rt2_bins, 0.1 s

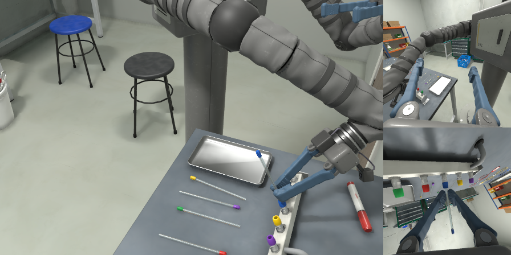R 588 -170 91, -15 -76 -63, 90 -37 23, 5. L 382 138 348, -30 -95 -7, -91 31 -28, 124. Camera 938 -576 676, -68 38 -63, 49 87 -1

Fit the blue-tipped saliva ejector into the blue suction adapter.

0 128 128 128 128 128 128 204 128 128 128 128 128 128 0
